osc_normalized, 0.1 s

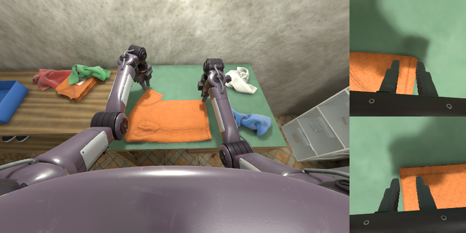R 577 -160 41, 0 0 -100, -100 -4 -1, 25. L 660 169 41, 0 0 -100, 88 -48 0, 25. Base. Head 0 60. Camera 123 0 622, 50 0 -87, 0 -100 0

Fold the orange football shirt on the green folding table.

[-0.002, -0.002, -0.033, 0.000, 0.000, 0.000, 0.55, -0.002, -0.008, -0.034, 0.000, -0.005, 0.000, 0.54, 0.000, 0.000, 0.000, 0.000, 0.000]
